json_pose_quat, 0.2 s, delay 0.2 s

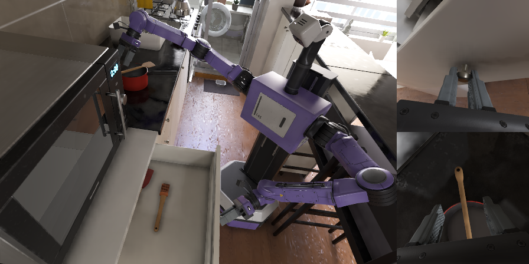R 554 -652 337, 57 6 -82, 11 -99 0, 67. L 589 177 64, 89 -21 -39, -45 -49 -75, 21. Camera 952 324 856, -52 -50 -69, -76 64 12
{"right": {"position": [0.554, -0.652, 0.337], "rotation": [0.017, -0.952, -0.051, -0.301], "gripper": 0.067}, "left": {"position": [0.589, 0.177, 0.064], "rotation": [0.194, -0.691, 0.468, -0.515], "gripper": 0.021}}

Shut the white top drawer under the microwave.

{"right": {"position": [0.511, -0.657, 0.406], "gripper": 0.094}, "left": {"position": [0.588, 0.176, 0.064], "rotation": [0.194, -0.689, 0.471, -0.515], "gripper": 0.000}}
